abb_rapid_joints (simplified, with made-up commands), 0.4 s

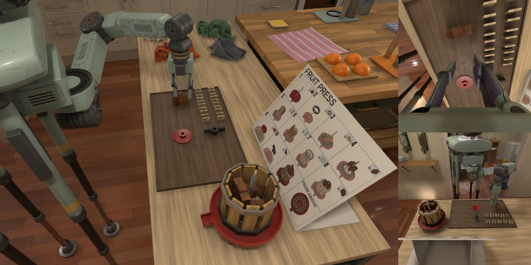R joints -73 104 67 124 66 100 -122, 580 45 118, 0 0 -100, 91 -42 0, 38. Torso joints 619. Base. Camera 301 -699 702, 30 64 -71, 91 -42 0
MoveAbsJ [-72.8,103.6,67.2,124.5,65.5,100.0,-121.6], v10, fine, tool0;
g_MoveTo 38.2;
Set_torso [618.9];
Set_base [0.0,0.0,0.0];

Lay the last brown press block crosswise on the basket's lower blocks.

MoveAbsJ [-80.4,105.4,71.5,121.4,67.2,97.3,-120.2], v200, fine, tool0;
Set_torso [618.0];
Set_base [-0.1,0.1,0.0];
